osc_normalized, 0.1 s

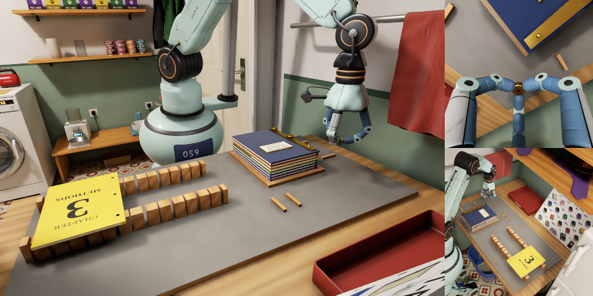R 451 257 103, 0 0 -100, -35 94 0, 14, tips 0 -15 131, 14 7 131, -13 7 131. Base. Camera 884 -243 363, -84 36 -40, 41 91 -4

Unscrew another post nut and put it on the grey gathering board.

[0.050, 0.029, 0.000, 0.002, -0.001, -0.315, 0.99, 0.000, 0.000, 0.000, 0.000, 0.000, 0.000, 0.000, 0.000, 0.000, 0.000, 0.000, 0.000]
